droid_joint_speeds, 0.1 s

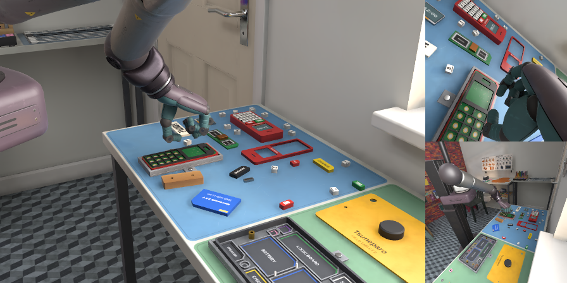R joints 70 77 60 129 39 -65 -71, 441 -114 50, 0 0 -100, 85 -52 0, 12, tips 18 28 107, 18 66 108, 6 44 72, -10 41 63, -22 39 56. Torso joints 746. Base. Camera -260 -647 450, 76 51 -41, 56 -83 0

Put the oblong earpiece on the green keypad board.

[0.45, -0.17, -0.06, -0.33, 0.16, 0.56, -0.43, 0.87, 0.000, 0.000, 0.000, 0.000, 0.000, 0.000, 0.000, 0.000, 0.000, 0.000, 0.003, 0.010, 0.000, 0.000, 0.000, -0.002, 0.000, 0.000, 0.00]
